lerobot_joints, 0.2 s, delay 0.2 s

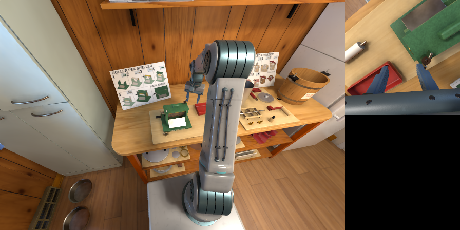R joints 15 28 3 97 -1 55 18, 571 -111 189, 1 1 -100, 48 88 1, 54. Torso joints 493. Base. Camera 1 135 722, 66 -13 -74, -20 -98 0
{"j1.pos": 15.1, "j2.pos": 28.1, "j3.pos": 3.5, "j4.pos": 96.5, "j5.pos": -1.4, "j6.pos": 55.1, "j7.pos": 17.5, "grip.pos": 49, "t1.pos": 492.7, "forward.pos": 0.0, "left.pos": 0.0, "turn_left.pos": 0.0}

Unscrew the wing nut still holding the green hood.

{"j1.pos": 10.2, "j2.pos": 29.9, "j3.pos": 2.4, "j4.pos": 93.9, "j5.pos": -0.9, "j6.pos": 56.1, "j7.pos": 27.3, "grip.pos": 49, "t1.pos": 492.7, "forward.pos": 0.0, "left.pos": 0.0, "turn_left.pos": -0.1}
